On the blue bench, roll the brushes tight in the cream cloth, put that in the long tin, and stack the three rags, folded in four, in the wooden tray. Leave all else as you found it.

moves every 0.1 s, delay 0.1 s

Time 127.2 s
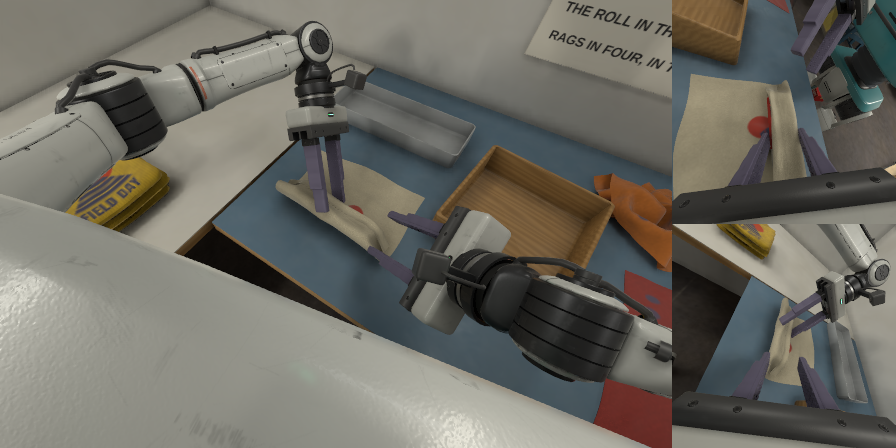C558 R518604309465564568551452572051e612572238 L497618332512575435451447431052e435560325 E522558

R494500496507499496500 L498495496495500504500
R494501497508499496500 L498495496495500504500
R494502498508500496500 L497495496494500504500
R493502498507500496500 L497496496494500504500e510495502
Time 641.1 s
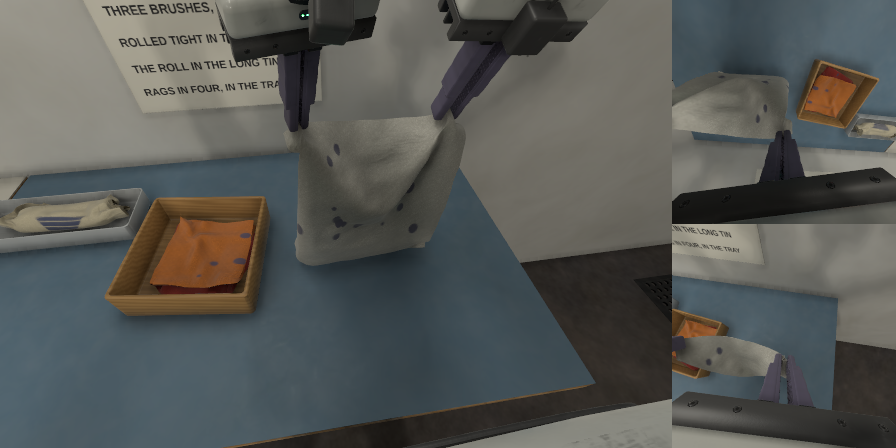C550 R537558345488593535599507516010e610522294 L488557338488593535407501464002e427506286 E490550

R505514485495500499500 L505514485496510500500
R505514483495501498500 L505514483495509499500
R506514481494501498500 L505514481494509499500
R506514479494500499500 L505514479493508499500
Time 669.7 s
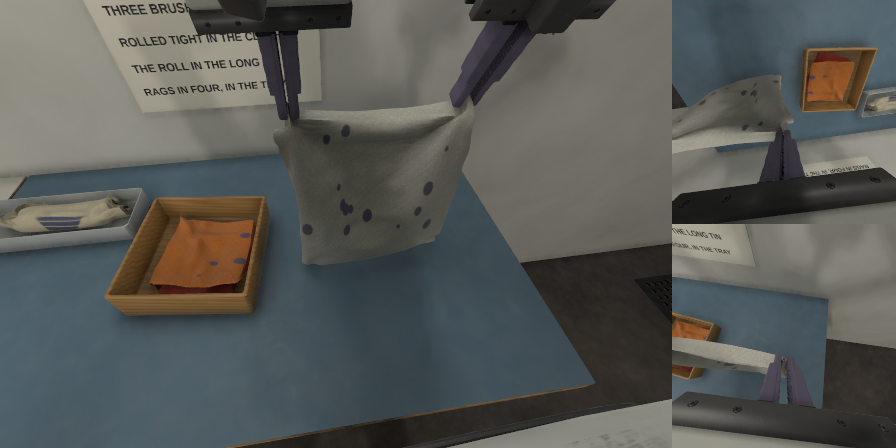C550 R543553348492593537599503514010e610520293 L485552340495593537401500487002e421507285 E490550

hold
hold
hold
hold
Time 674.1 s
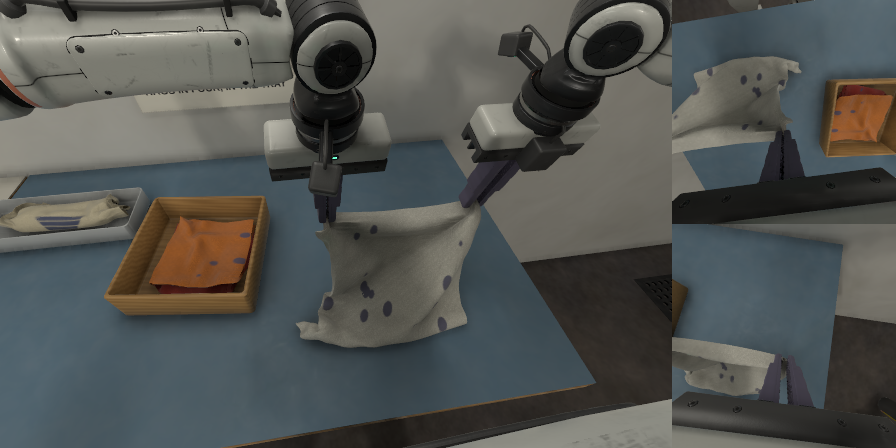C550 R555589336495598521599502513010e621531283 L497590329497598522401500487002e427521291 E490550

R513509519503500500500 L514509519503500500500
R513508518503500500500 L514508518504500500500
R513507518504500500500 L513507518504500500500
R513506517504500500500 L512506518503500500500
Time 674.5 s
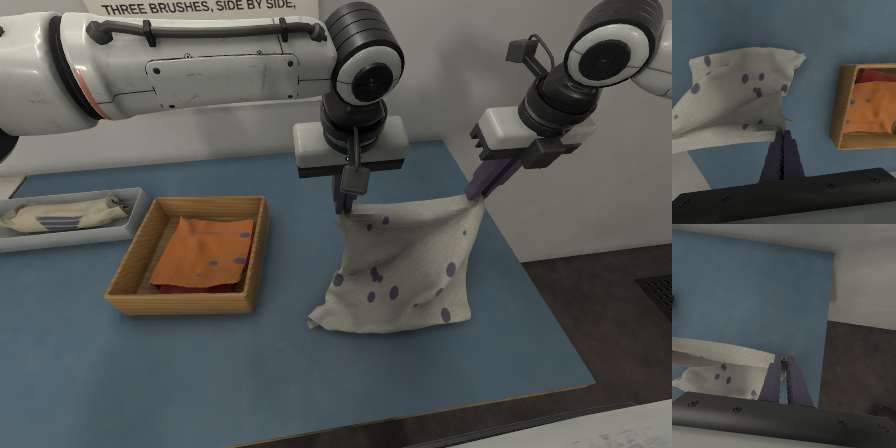C550 R561594345495597525599502513010e623533281 L503594337497597526401500487002e435524293 E490550

R513505517503500501500 L512505518503500500500
R513505517503500501500 L513504517503500500500
R513503517503500500500 L513503516503501501500
R511502515503500500500 L512502515503500500500
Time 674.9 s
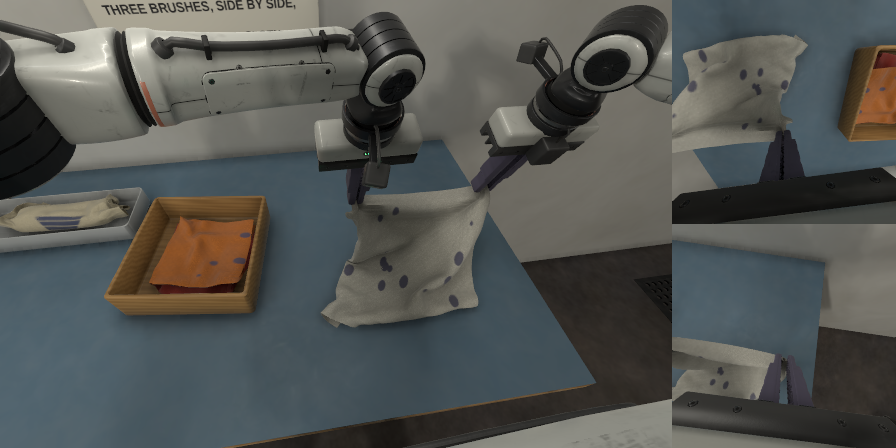C550 R567596352494595530599502514010e624535279 L509596345496595530401500487002e443526293 E490550

R506501509 L507501509502500500500
L502500503
R500499500
hold
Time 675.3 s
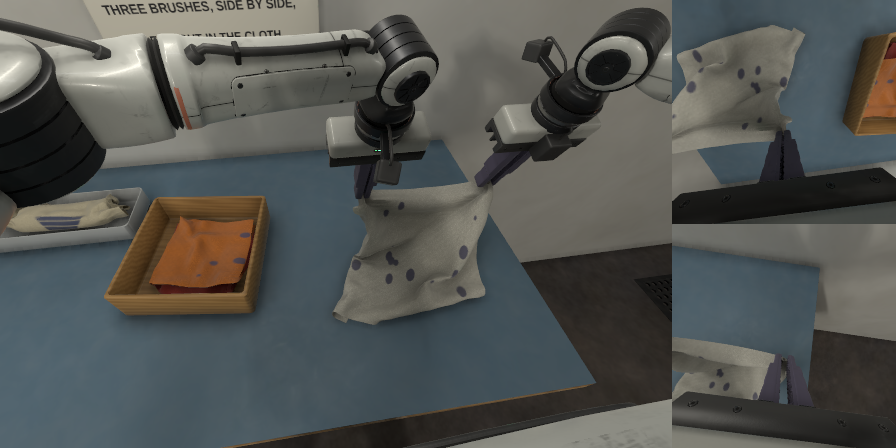C550 R569596356494595532599502514010e624535279 L512596348496595532401500487002e448527293 E490550

hold
hold
R496490498 L496490498
R492480495 L492480495501500500500
R490476494501500500500 L491476494
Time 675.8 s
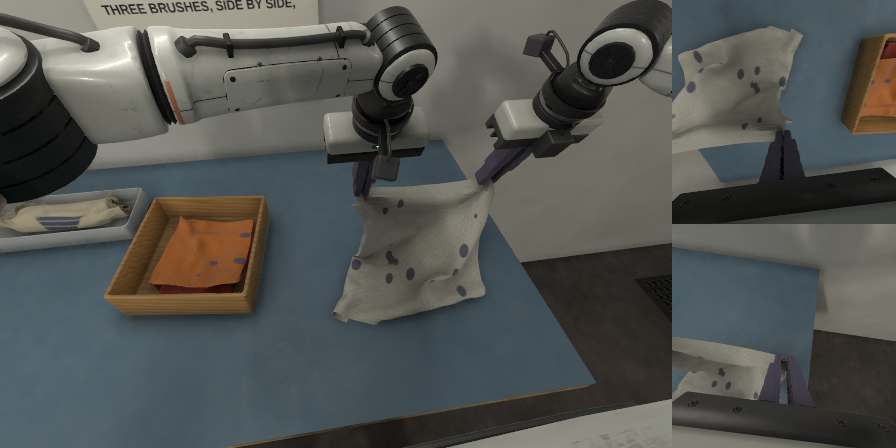C550 R568593355494595532599502514010e624535279 L510593348496595532401500487002e446526293 E490550

R491476495 L490477495e488484497
R491477495 L491477495500500500500
R490477496 L490477495
R489477496500500500500 L489477495
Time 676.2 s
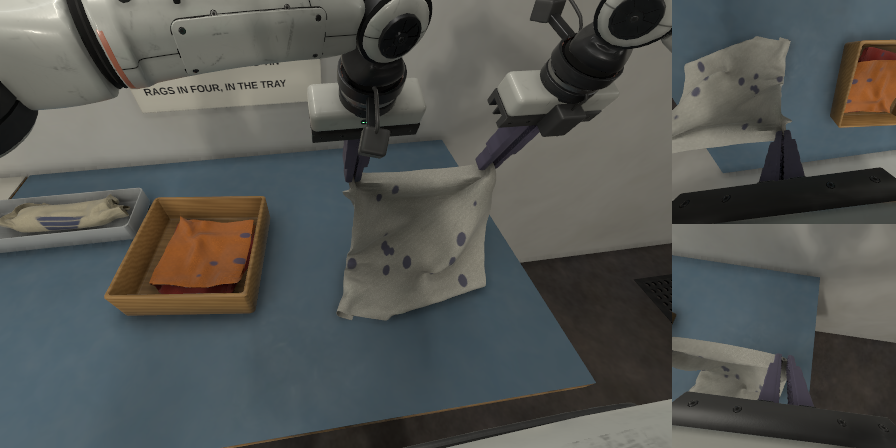C550 R563582352494594533599502514010e623532281 L506581345496594533401500487002e440519292 E490550

R489477496501500500500 L489477496501500500500
R489478495 L489477496
R489477496e494488506 L489477496
R488477497 L488478497
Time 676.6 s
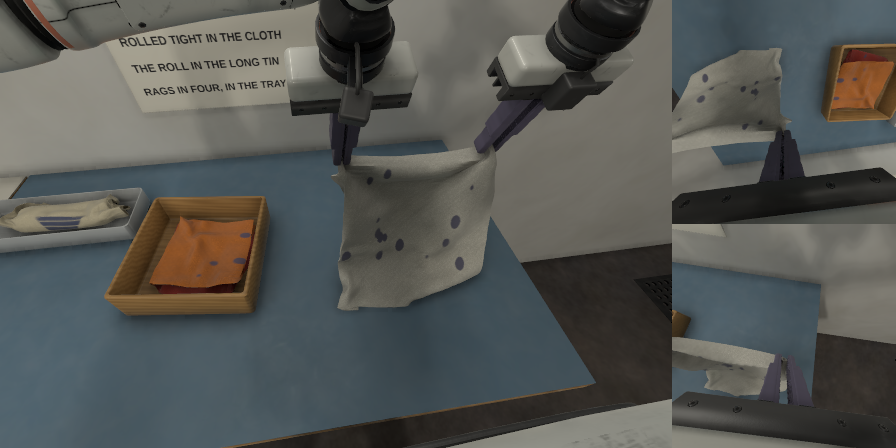C550 R559573351494594534599501514010e621529283 L501572343496594534401500487002e436515291 E490550

R487478497501500500500 L488478497501500500500
R488478496 L488478496
R487477496501500501500 L488477496501500501500
R487478497 L487477496
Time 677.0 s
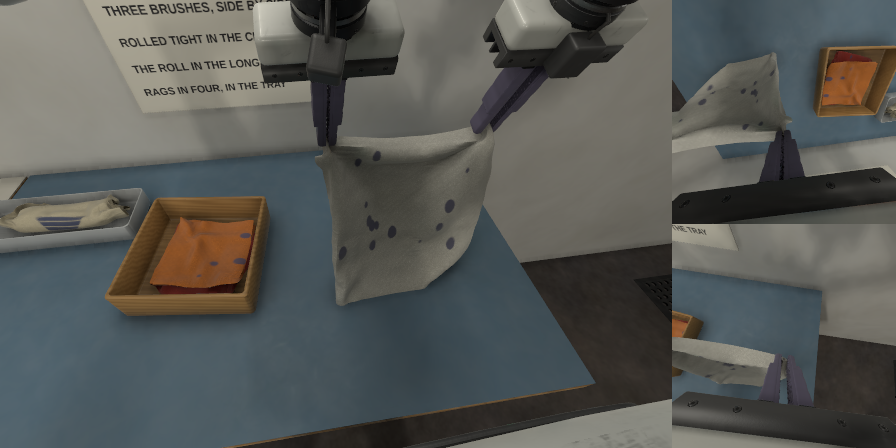C550 R553561349494593535599502513010e617524287 L495561342496593536401500487002e430509288 E490550

R487478497501500500500 L487478497e490487492
R486478497 L485478497501500500500
R487479497501500500500 L487480497
R492487498 L492488498
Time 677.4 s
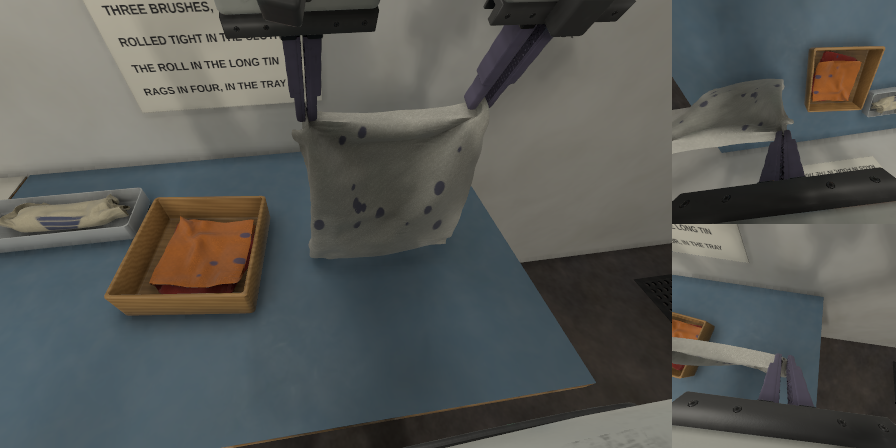C550 R548552348494593536599502513010e613520290 L490552340495593537401500487002e426505286 E490550

hold
hold
hold
L500500500
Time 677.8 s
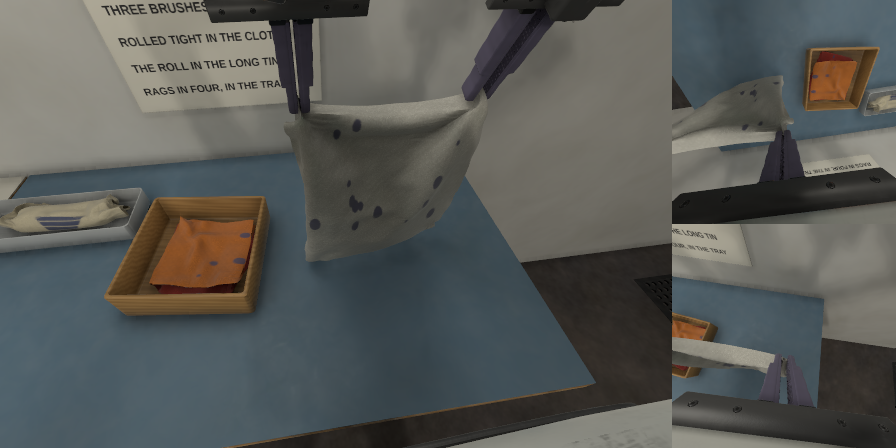C550 R546550348493593537599502514010e611518291 L488550340495593537401500487002e425504285 E490550

hold
hold
hold
hold
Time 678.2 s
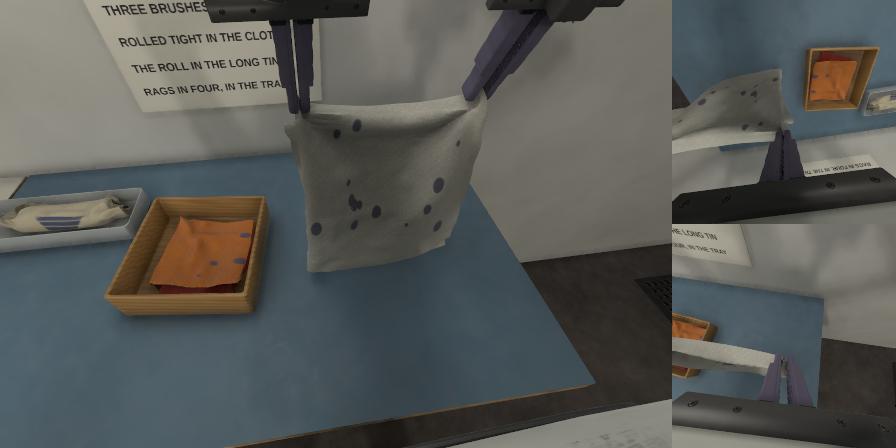C550 R546550348493593537599502514010e611518291 L488550340495593537401500487002e425504285 E490550

hold
hold
hold
hold
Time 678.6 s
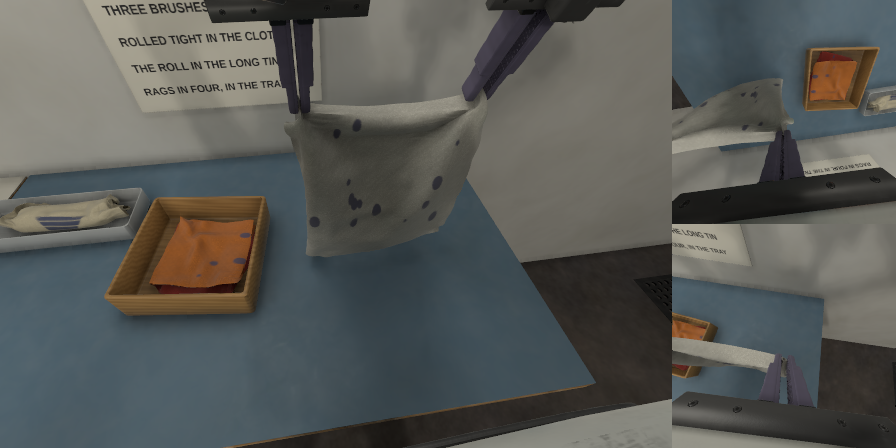C550 R546550348493593537599502514010e611518291 L488550340495593537401500487002e425504285 E490550

hold
hold
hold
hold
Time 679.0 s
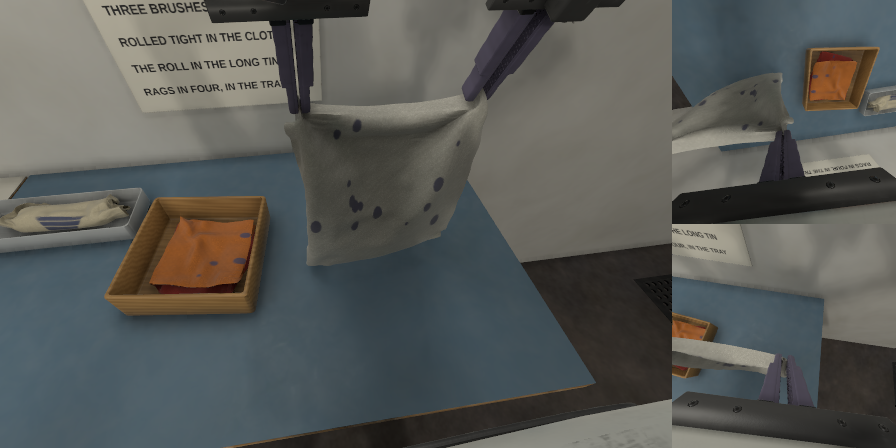C550 R546550348493593537599502514010e611518291 L488550340495593537401500487002e425504285 E490550

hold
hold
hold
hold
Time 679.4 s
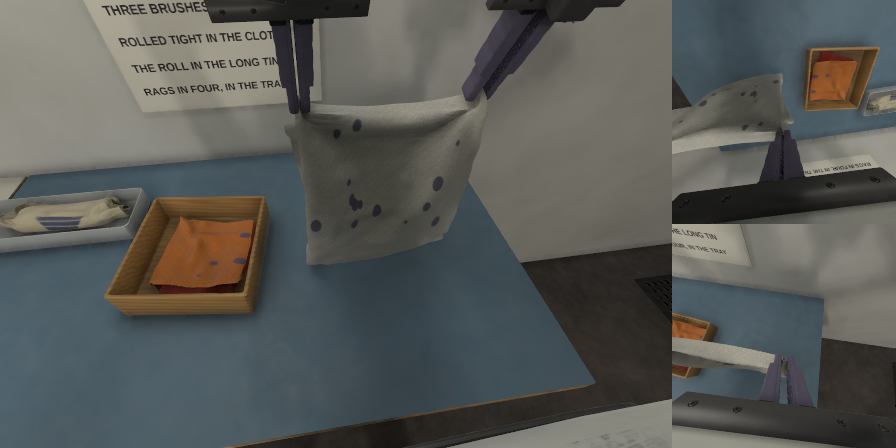C550 R546550348493593537599502514010e611518291 L488550340495593537401500487002e425504285 E490550

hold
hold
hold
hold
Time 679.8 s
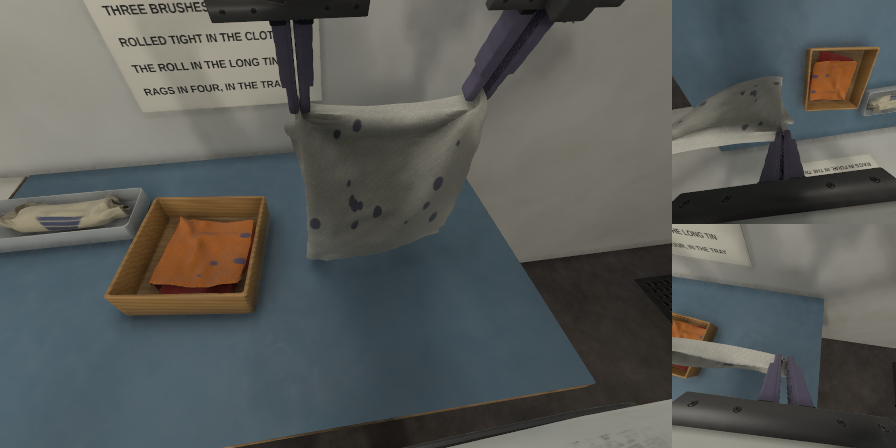C550 R546550348493593537599502514010e611518291 L488550340495593537401500487002e425504285 E490550

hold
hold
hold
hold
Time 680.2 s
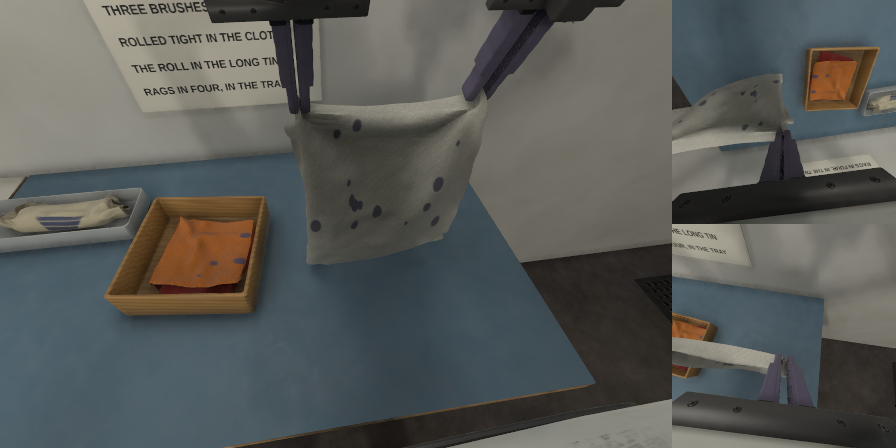C550 R546550348493593537599502514010e611518291 L488550340495593537401500487002e425504285 E490550

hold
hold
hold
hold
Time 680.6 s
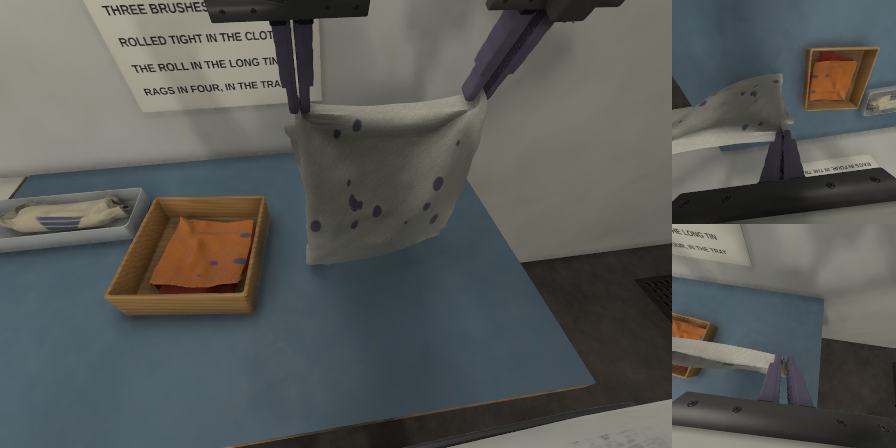C550 R546550348493593537599502514010e611518291 L488550340495593537401500487002e425504285 E490550

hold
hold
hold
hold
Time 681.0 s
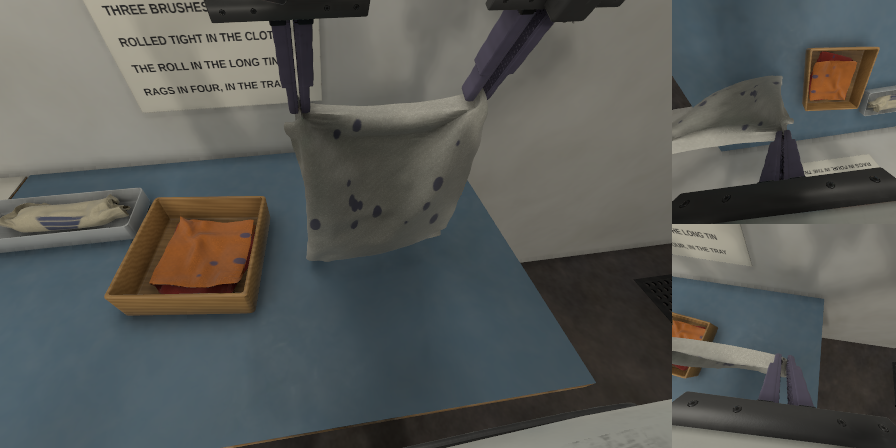C550 R546550348493593537599502514010e611518291 L488550340495593537401500487002e425504285 E490550

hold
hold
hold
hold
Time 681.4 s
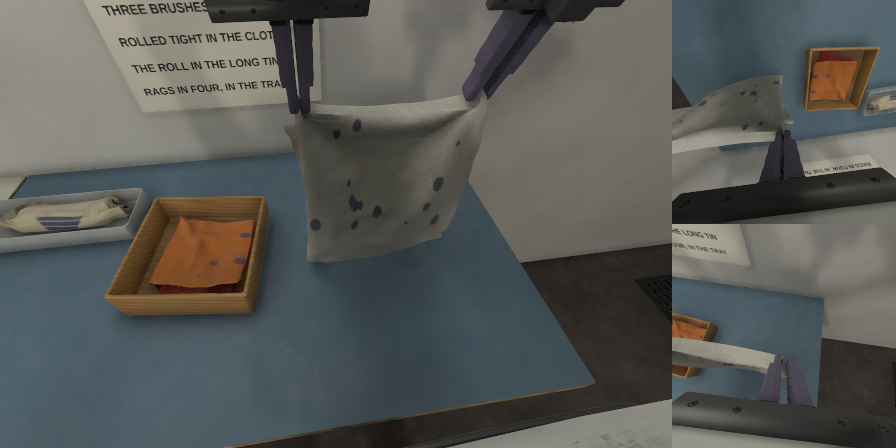C550 R546550348493593537599502514010e611518291 L488550340495593537401500487002e425504285 E490550

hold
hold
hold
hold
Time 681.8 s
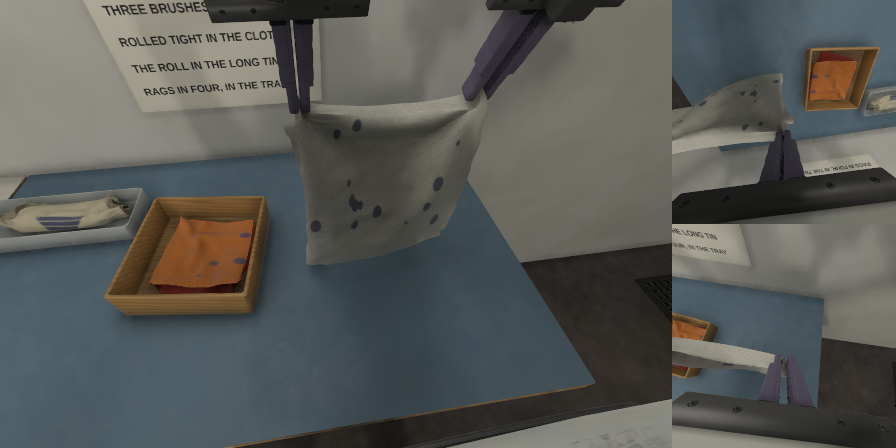C550 R546550348493593537599502514010e611518291 L488550340495593537401500487002e425504285 E490550

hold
R498507498 L498507499
R496515497 L496515497
R495518495499500500500e502503499 L496517495499500500500
R497517493498500500500 L497516493498500499500
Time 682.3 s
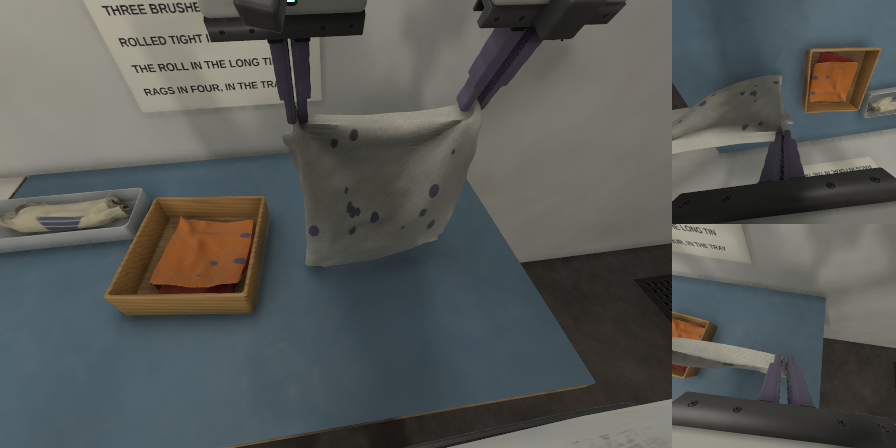C550 R545555347494593537599502513010e612520291 L487554339495593537401500487002e423505285 E490550

R498515491498500500500 L498516490497500499500
R499515488497500499500 L500515488496500500500
R501514484495500499500 L501515484495500500500
R502514480494500500500 L502515480494500499500
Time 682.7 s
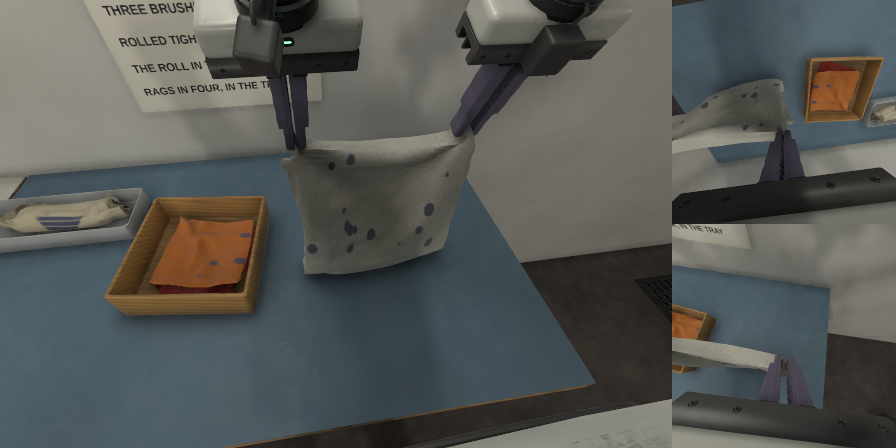C550 R544562341495595531599501513010e613522290 L487562333496595531401500487002e420509286 E490550

R502514477493500500500 L502514478494500499500
R502514476493500499500 L502514476493500499500e496503500
R502514477493500499500 L502514476493500499500
R503515477493500499500 L503514477494500499500
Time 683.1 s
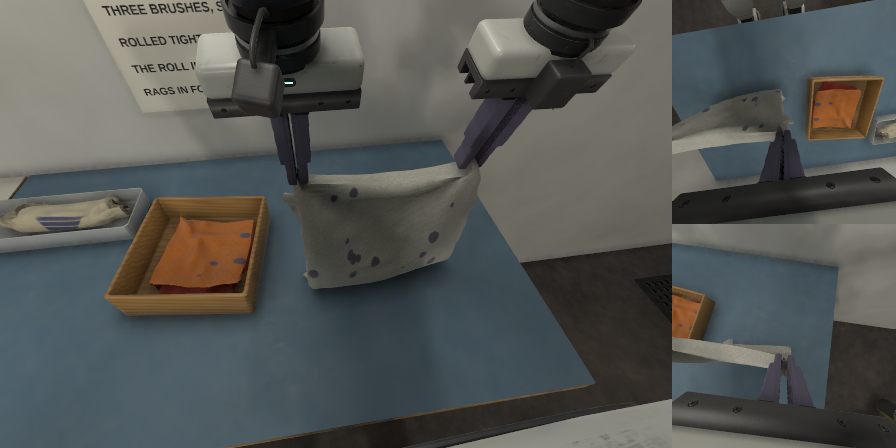C550 R545568332495597523599502513010e615523289 L487568324497597523401500487002e419511286 E490550

R503515478494500499500 L503515479494500499500
R503515479495500499500 L503515480494500499500
R503516480495500499500 L503516480494500499500
R503517480494500499500 L503516479494500499500
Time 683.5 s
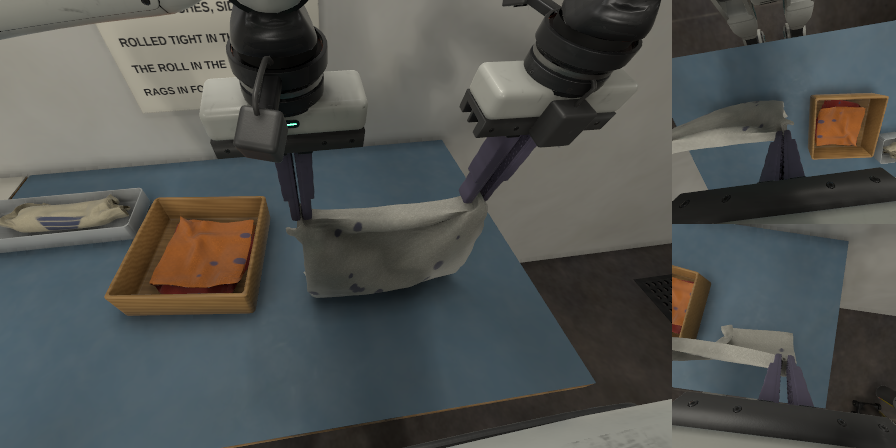C550 R547576321497599514599502513010e618527287 L489576314499599513401500487002e417515287 E490550

R503516480494500499500 L503516479495500500500
R502516480495500500500e505502494 L502516480495500500500
R502515480495500500500 L502516481495500499500
R503514481495500499500 L502514482495500499500e498506501
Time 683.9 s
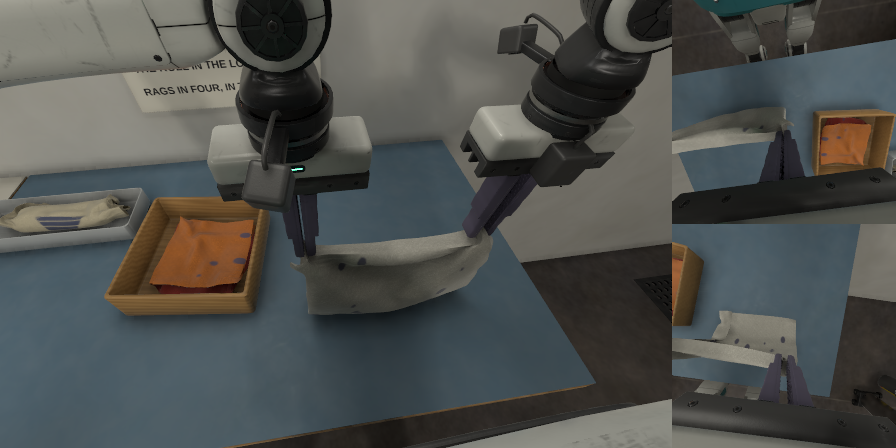C550 R547582313497600507599502513010e619528285 L490582306499600506401500487002e417518288 E490550

R503513482495500499500 L503513482495500499500
R502512483495500500500 L504512482495500499500
R502512483494500500500 L503512483496500499500
R502511484494500500500 L502511484496500500500
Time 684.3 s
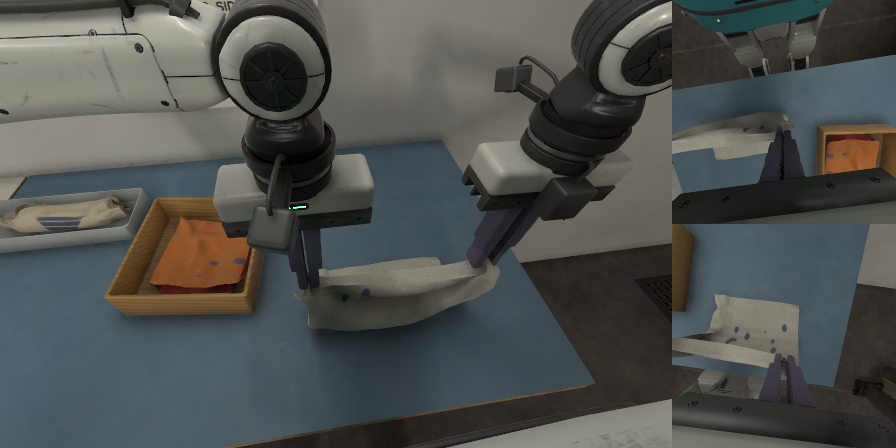C550 R549588305498600499599502512010e621530283 L491588298500600499401500487002e416522289 E490550

R502510484495500500500 L502511484496500500500
R502510484495500500500 L502510484496500499500
R502510485495500500500 L502509485496500499500
R502508487495500500500 L502508487497500499500
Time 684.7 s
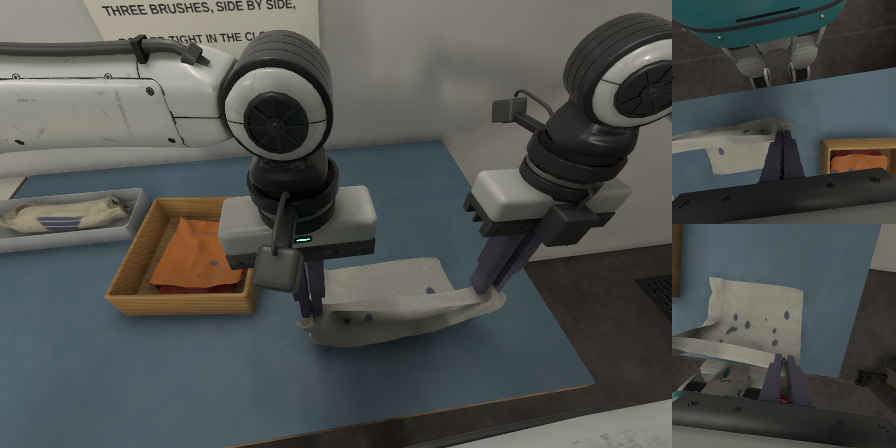C550 R549593298498600491599503512010e622532282 L492593291501600494401500487002e416525289 E490550

R502505492 L501505492498500500500
L500501497
hold
L500500500
hold
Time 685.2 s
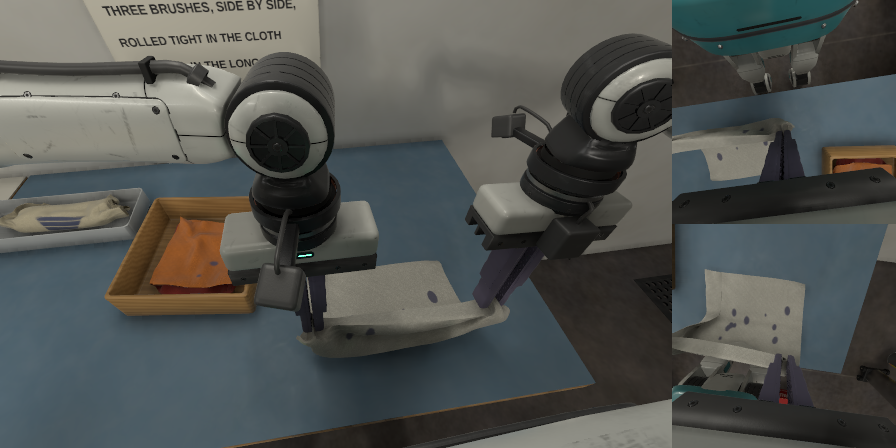C550 R550595295498599488599504512010e623533281 L492594288501600491401500487002e417527290 E490550

hold
R497509504501500501500 L503509505501500498500
R494519507501500503500 L506519509501500497500e500509501
R493522509501500504500 L506522512502500497500
R493520510502500504500 L507521512502499496500
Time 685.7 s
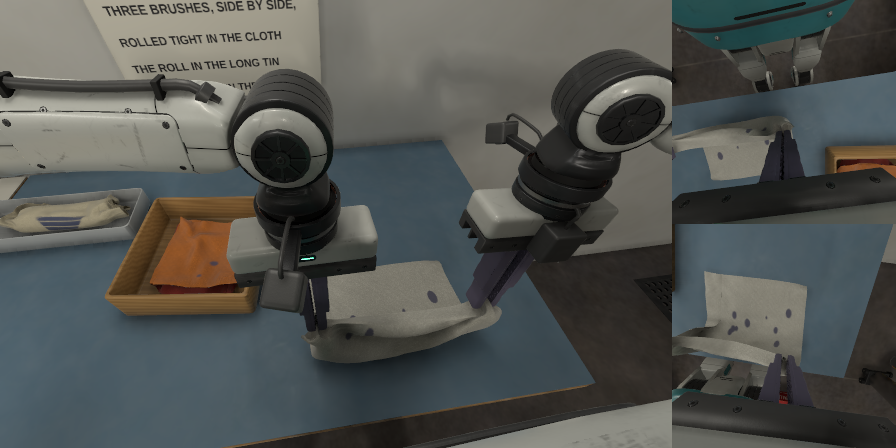C550 R549599297496599488599506512010e623535281 L494599290503600492401502487002e417529290 E490550

R493520510503500504500 L507520511502499496500
R492520510503501504500 L506520512502500496500
R492520510502501504500 L507520513503500496500
R492520510502500505500 L507519513503500496500
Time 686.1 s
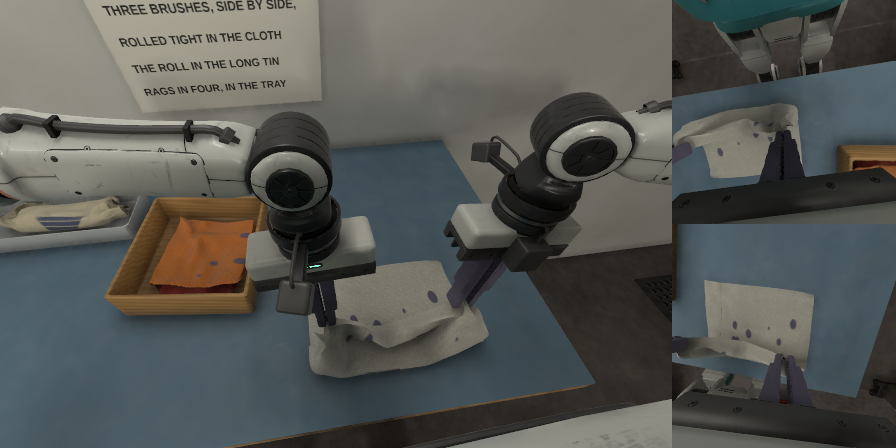C550 R545608301490599492599511512010e623538281 L497608295509599494401508487002e416535290 E490550

R493519511502500504500 L507518512502500496500
R494517511502500503500 L506518512502499497500
R493517510502500503500 L505518512503500498500
R494516510502500503500e498501503 L504517511503500498500
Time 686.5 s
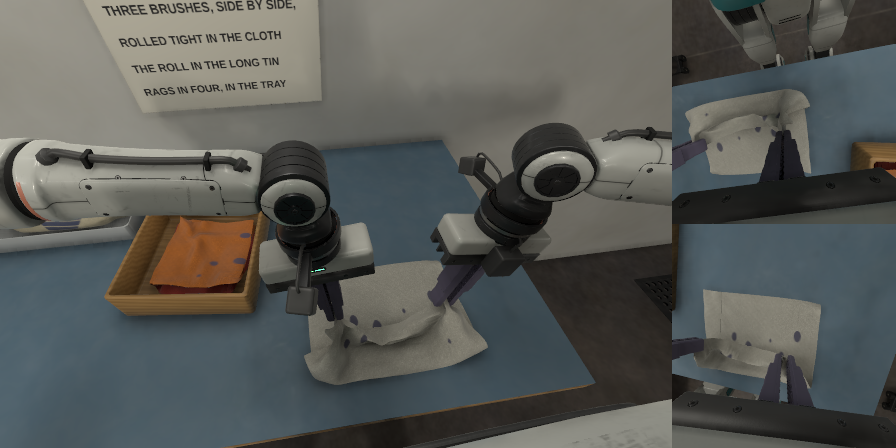C550 R542616306484599494598517512010e622541282 L500616300514599498402513486002e417541290 E490550

R495516511502500503500e497503503 L504516511502500498500
R495514511e497505504 L503515511502500498500
R496514509501500501500 L503514509
R497512508501500501500 L502512507501500499500e502505500
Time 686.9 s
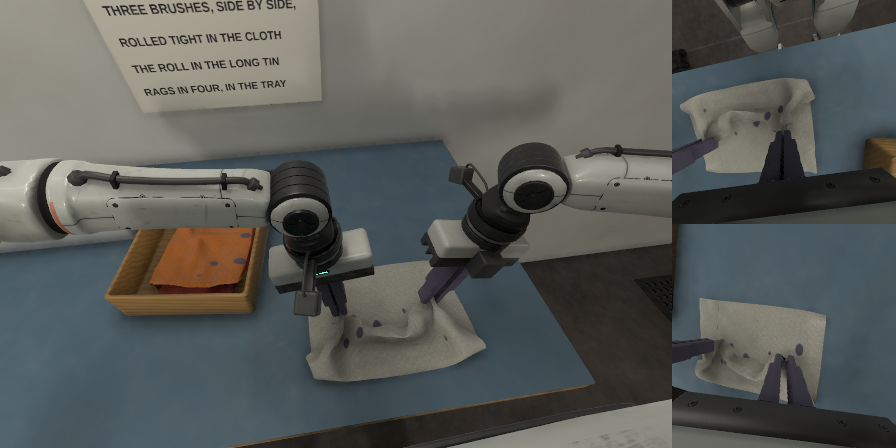C550 R539624311480598496597520512010e620543284 L501624306517599501402517487002e418546290 E490550

R498510505 L501510506e501502500
R499509504 L500509504
R499508504 L500508503
R499507503 L500506503
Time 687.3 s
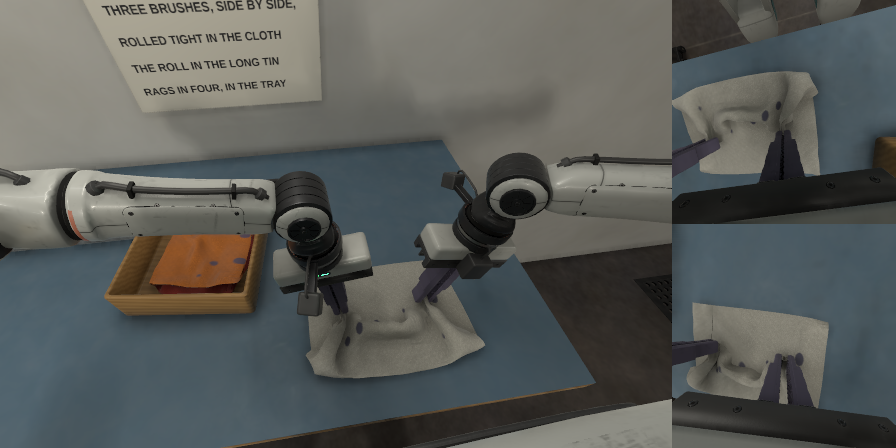C550 R539628313480598497597521513010e619545285 L502628308517598502402517487002e418547290 E490550

R499505501 L500505502
R500504501 L500504502
R500503501 L500502501
hold
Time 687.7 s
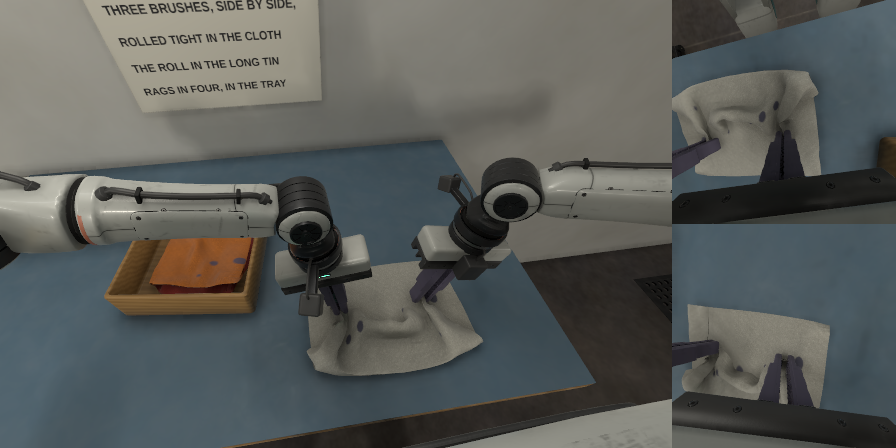C550 R538631314479598497597521513010e618546286 L502631309517599502402517487002e419549290 E490550

hold
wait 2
L495501500
L489501499
L487501499
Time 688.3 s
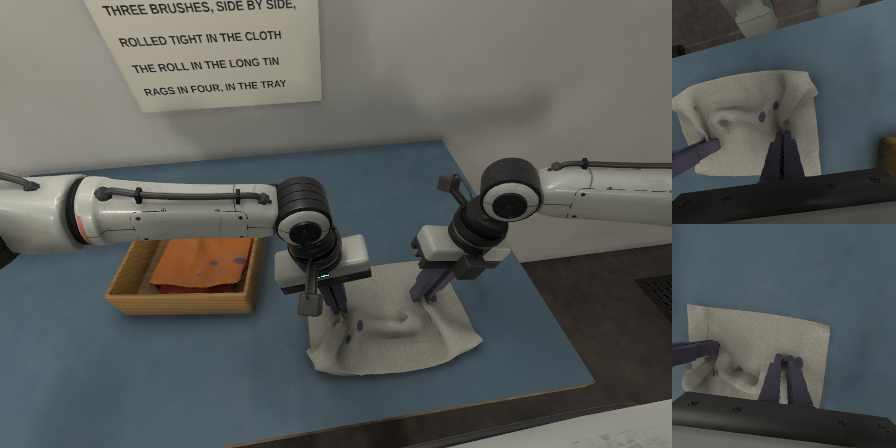C550 R538631314479598497597521513010e618546286 L501631309517598502402517487002e418549290 E490550

L487501499
L487501499
L487501499
L487501499
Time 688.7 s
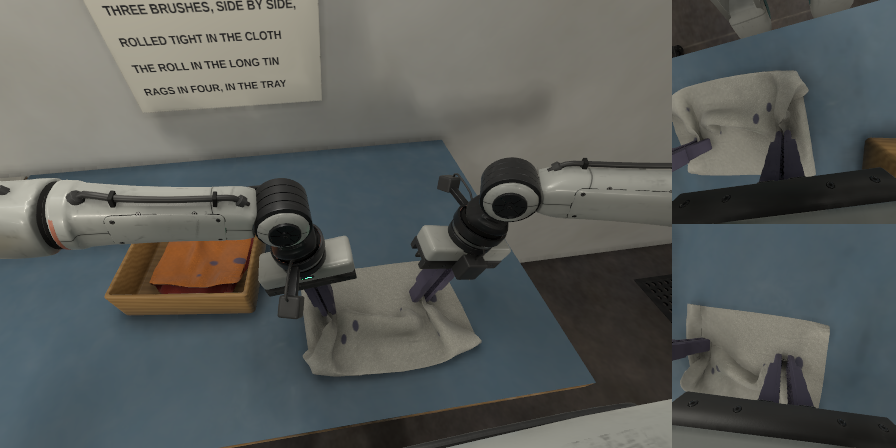C550 R538631314479598497597521513010e618546286 L496631309518598502402518487002e413548288 E490550

L487501499
L487501499
L486501500
L486501500
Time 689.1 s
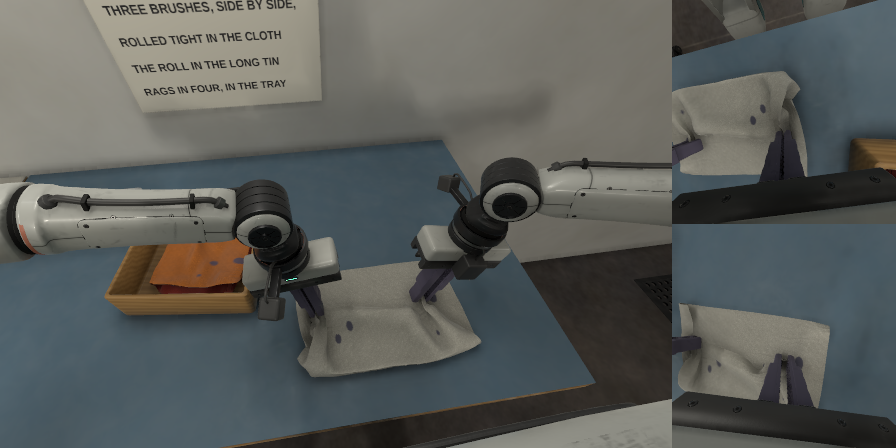C550 R538631314479598497597521513010e618546286 L490631308518598502402518487002e408548286 E490550

L487501499
L487501499
L487501499
L487501499
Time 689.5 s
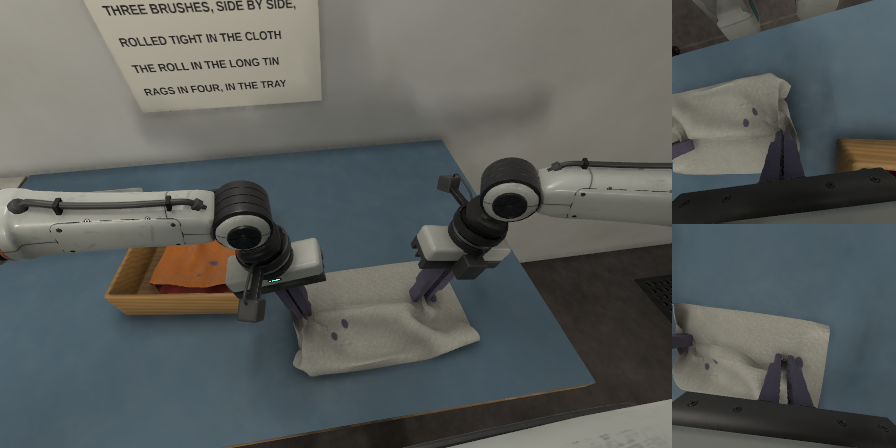C550 R538631314479598497597521513010e618546286 L485631308518598502402518488002e403548284 E490550

L488501499e490494495
L492501499e494496497
hold
L499501500
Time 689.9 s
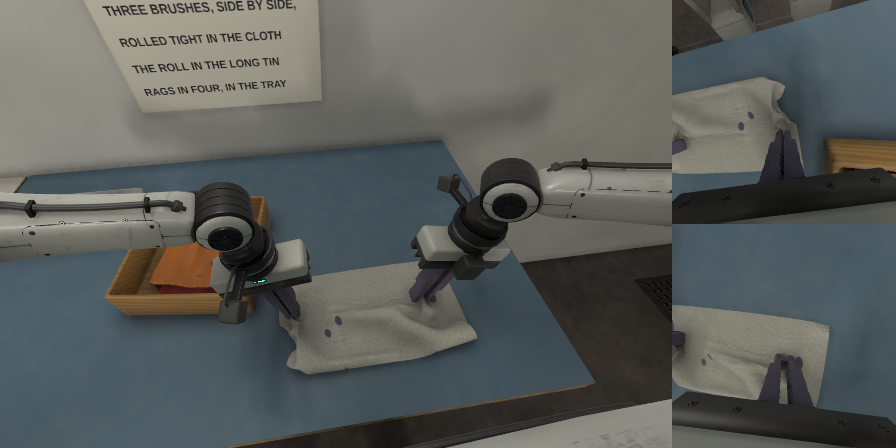C550 R538631314479598497597521513010e618546286 L480631307518598502402518487002e400546282 E490550

hold
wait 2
R501499499501500499500 L500498500500500501500
R501495499501500498500 L500494499500500502500
R501490499500500498500 L502489498500500502500
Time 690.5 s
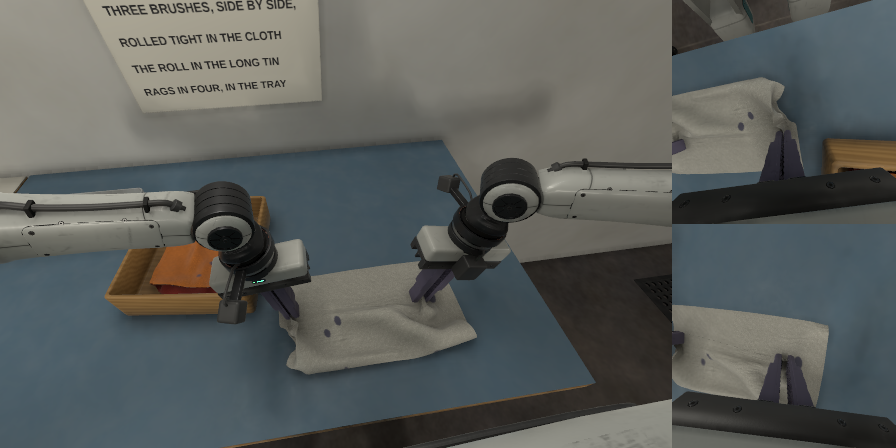C550 R538630314480598498597520513010e618546286 L480630307517599502402517487002e400546282 E490550

R501487497500500498500 L503486497500500502500
R502484495500500497500 L503484495499500503500
R503481493499500496500 L504481493499500503500
R504478490498500496500 L506478490498500503500
